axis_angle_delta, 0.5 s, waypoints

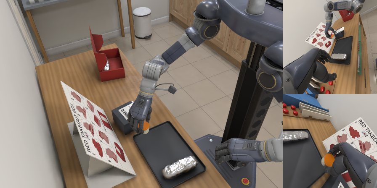R 530 31 126, 1 0 -100, 81 59 1, 38, tips 15 20 124, 22 73 125, 4 73 126, -13 67 122, -28 69 109. L 353 345 192, 13 -16 -98, -62 76 -21, 50, tips 15 -15 125, 21 -79 125, 4 -80 125, -12 -80 122, -27 -82 109. Base. Camera 768 652 916, -27 -69 -67, -91 41 -6

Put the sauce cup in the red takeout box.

right position: -4.6 -17.7 1.4; rotation: 0.00 0.03 -1.00 14.1; gripper: 2.4; thumb: 0.1 1.3 -0.2; index: -0.1 -0.9 -0.1; middle: 0.0 -0.6 -0.1; ring: 0.0 0.0 0.0; little: 0.0 0.0 0.0
left position: 0.0 -0.1 0.0; rotation: 1.00 0.03 0.00 0.1; gripper: 5.0; thumb: 0.0 0.0 0.0; index: 0.1 0.0 0.1; middle: 0.0 0.1 0.0; ring: 0.0 0.0 0.0; little: 0.0 -0.1 0.0
base: 0.0 0.0 0.0
